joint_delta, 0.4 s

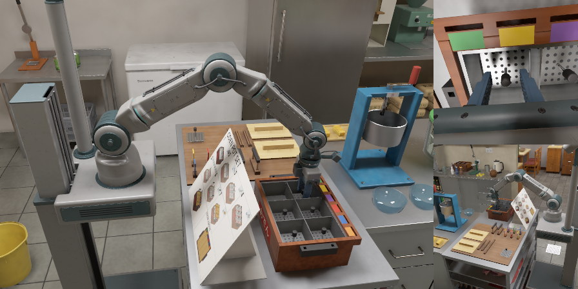R joints 6 53 -6 76 7 51 -13, 671 -106 87, 0 0 -100, -2 -100 0, 42. Torso joints 605. Base. Camera 228 -1004 859, 13 84 -52, 99 -15 1

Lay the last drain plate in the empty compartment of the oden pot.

R499486499500499514501499 B500500500
